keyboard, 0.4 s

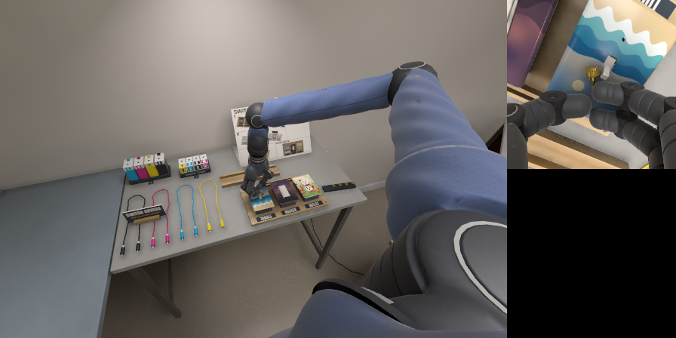R 13 717 625, -1 100 0, -74 -1 -67, 0, tips 0 -11 159, 15 9 160, -15 9 160. Base. Head -32 43. Camera 1638, 0 69 73, 100 0 0

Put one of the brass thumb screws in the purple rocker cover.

> d3 r1 w1 e26 thumb 0 6 -3 index 0 -4 -2 middle 0 -4 -3
